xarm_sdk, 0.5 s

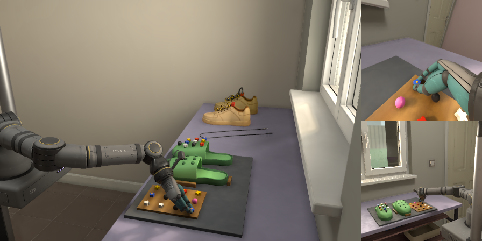R 711 16 33, 59 15 -79, 25 -97 0, 4, tips 13 28 105, 13 52 105, 5 37 56. Base. Camera 919 -798 617, -26 91 -33, 96 27 -1
arm.set_servo_cartesian([711.1, 15.7, 32.6, -179.9, -37.4, 14.5])
arm.set_gripper_position(45)
arm.move_thumb(13.0, 27.7, 104.7)
arm.move_index(13.2, 52.1, 105.0)
arm.move_middle(5.2, 37.0, 56.1)
base.move(0.0, 0.0, 0.0)

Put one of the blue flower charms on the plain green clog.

arm.set_servo_cartesian([711.6, 14.8, 45.7, -179.9, -37.5, 14.5])
arm.set_gripper_position(0)
arm.move_thumb(13.2, 32.7, 103.4)
arm.move_index(13.1, 48.8, 104.3)
arm.move_middle(5.3, 37.0, 55.4)
base.move(0.1, 0.0, 0.0)
